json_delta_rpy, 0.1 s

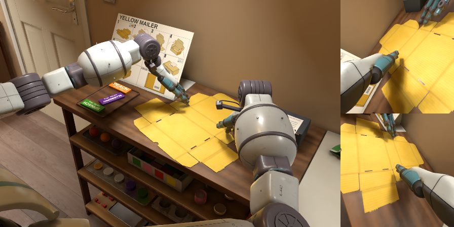R 849 -214 881, -27 -17 -95, 81 50 -32, 32, tips 72 128 92, 37 171 127, 6 190 126. L 918 163 879, -26 16 -95, -81 50 31, 33, tips 72 -128 91, 37 -174 124, 6 -190 126. Base. Camera 56 -507 1624, 66 47 -59, 59 -81 1

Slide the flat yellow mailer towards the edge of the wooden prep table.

{"right": {"position": {"x": -0.8, "y": -0.1, "z": -4.4}, "grip": 0.28}, "left": {"position": {"x": -1.1, "y": -0.1, "z": -4.2}}}
